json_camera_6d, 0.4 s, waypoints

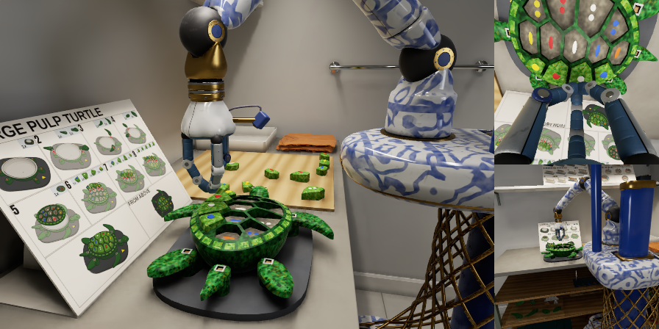R -64 35 593, 1 95 30, -57 26 -78, 0, tips 0 -5 146, 5 5 146, -6 4 147. Base. Camera 1149, -1 -96 -29
{"arm": {"position": [-0.064, 0.035, 0.593], "rotation": [0.821, 0.161, -0.548, -0.571, 0.256, -0.780], "gripper": 0.000, "thumb": [0.000, -0.005, 0.146], "index": [0.005, 0.005, 0.146], "middle": [-0.006, 0.004, 0.147]}, "base": [0.000, 0.000, 0.000]}

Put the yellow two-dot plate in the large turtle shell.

{"arm": {"position": [-0.033, 0.016, 0.738], "rotation": [0.839, 0.179, -0.513, -0.543, 0.277, -0.792], "gripper": 0.037, "thumb": [0.000, -0.027, 0.147], "index": [0.023, 0.013, 0.146], "middle": [-0.023, 0.013, 0.147]}, "base": [0.000, 0.000, 0.000]}
